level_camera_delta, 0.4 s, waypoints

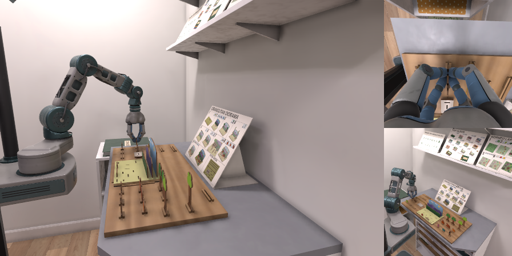R -311 341 1313, 0 100 0, 89 0 -46, 5, tips 0 -13 157, 12 0 157, 0 12 157, -13 0 157. Base. Camera 410, 0 20 98, 100 -1 0

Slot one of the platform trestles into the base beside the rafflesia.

R504460449500470500495t500510494i483500490m500483490r516500491 B500500500
